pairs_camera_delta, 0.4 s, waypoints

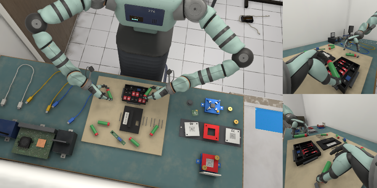R -181 -6 1229, 60 3 80, 39 86 -33, 49, tips 13 -2 104, 13 82 105, 5 37 62. L 37 -7 1213, -65 -9 75, 55 -74 39, 38, tips 13 -5 105, 13 -75 105, 6 -38 53. Base. Camera 1200, 2 -37 -93

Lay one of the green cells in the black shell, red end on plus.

R: grip=-1 thumb thumb_x=+0 thumb_y=+0 thumb_z=+0 index index_x=+0 index_y=+0 index_z=+0 middle middle_x=+0 middle_y=+0 middle_z=+0 | L: position x=-26 y=+5 z=+2 rotation rx=+2.0 ry=-8.3 rz=-13.9 grip=-15 thumb thumb_x=+1 thumb_y=-18 thumb_z=-1 index index_x=+1 index_y=+19 index_z=-1 middle middle_x=+0 middle_y=+0 middle_z=+0 | base forward=+0 left=+0 turn_left=+0.0
